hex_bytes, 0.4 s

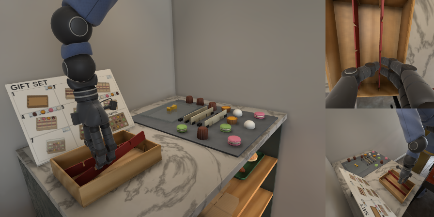R -197 305 511, 7 100 -4, 70 -8 -71, 0, tips 0 -10 177, 15 10 178, -15 11 178. Base. Camera 1225, -2 30 95, 100 6 0

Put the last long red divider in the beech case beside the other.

800800800800800800F4E8007A6807800854803800854807800800800
